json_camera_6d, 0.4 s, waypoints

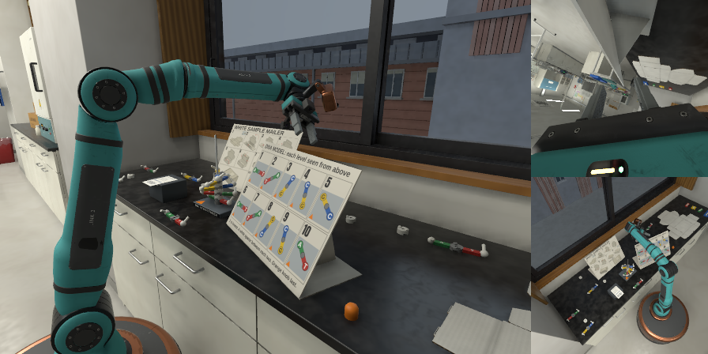R 113 -117 841, 9 77 -64, 76 36 54, 50. Base. Camera 1231, -1 -96 -28
{"arm": {"position": [0.113, -0.117, 0.841], "rotation": [-0.639, 0.532, 0.556, 0.765, 0.359, 0.535], "gripper": 0.050}, "base": [0.000, 0.000, 0.000]}

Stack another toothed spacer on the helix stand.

{"arm": {"position": [0.114, -0.117, 0.840], "rotation": [-0.638, 0.532, 0.557, 0.765, 0.359, 0.534], "gripper": 0.050}, "base": [0.011, -0.101, 0.002]}
